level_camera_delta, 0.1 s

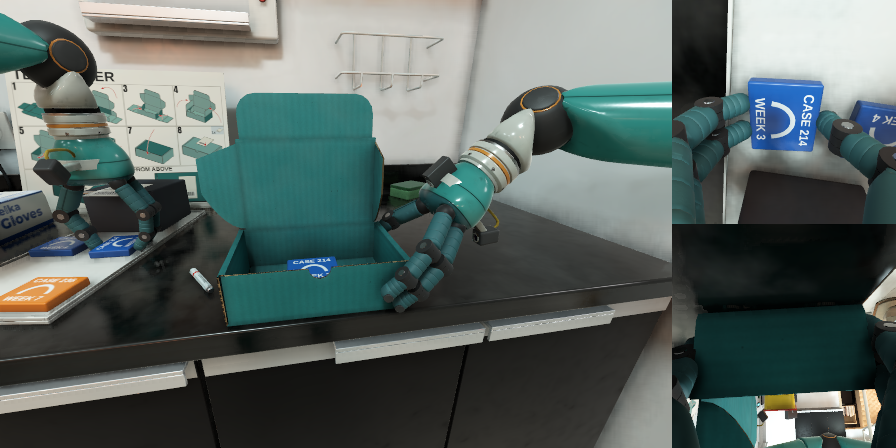R 54 154 289, -73 67 -13, 17 0 -98, 112, tips 0 -66 147, 12 61 149, -12 65 148. L -327 161 372, 0 100 5, -99 1 -16, 48, tips 0 33 146, 12 -33 146, -12 -32 147. Base. Head -3 20. Camera 181, 0 34 94, 100 0 0

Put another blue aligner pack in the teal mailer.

R500500500500500500485t500521504i500474502m500484504 L499503500500500501484t500483495i500513498m500516497 B500500500
